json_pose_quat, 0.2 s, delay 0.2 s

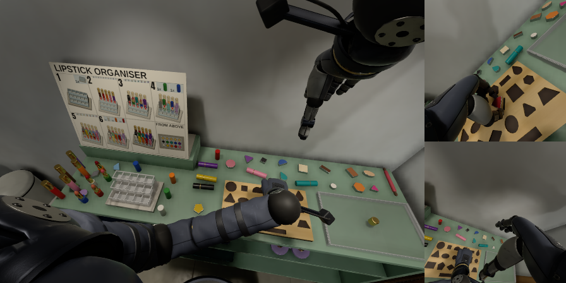R 441 -13 415, 0 0 -100, 100 0 0, 96, tips 15 -12 123, 21 106 124, 4 106 125, -13 107 122, -28 104 102. L 448 -38 35, 0 1 -100, -99 -12 0, 13, tips 15 -27 124, 15 -66 125, 7 -44 66, -10 -41 58, -22 -41 53. Base. Camera 121 33 641, 60 27 -75, 41 -91 0
{"right": {"position": [0.441, -0.013, 0.415], "rotation": [0.000, 0.707, 0.707, 0.000], "gripper": 0.096, "thumb": [0.015, -0.012, 0.123], "index": [0.021, 0.106, 0.124], "middle": [0.004, 0.106, 0.125], "ring": [-0.013, 0.107, 0.122], "little": [-0.028, 0.104, 0.102]}, "left": {"position": [0.448, -0.038, 0.035], "rotation": [0.002, -0.747, 0.665, 0.001], "gripper": 0.013, "thumb": [0.015, -0.027, 0.124], "index": [0.015, -0.066, 0.125], "middle": [0.007, -0.044, 0.066], "ring": [-0.010, -0.041, 0.058], "little": [-0.022, -0.041, 0.053]}, "base": [0.000, 0.000, 0.000]}

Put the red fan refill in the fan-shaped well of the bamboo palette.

{"left": {"position": [0.447, -0.038, 0.030], "rotation": [-0.002, -0.750, 0.662, 0.003], "gripper": 0.000, "thumb": [0.015, -0.032, 0.122], "index": [0.016, -0.060, 0.124], "middle": [0.006, -0.044, 0.066], "ring": [-0.010, -0.041, 0.059], "little": [-0.021, -0.041, 0.053]}}
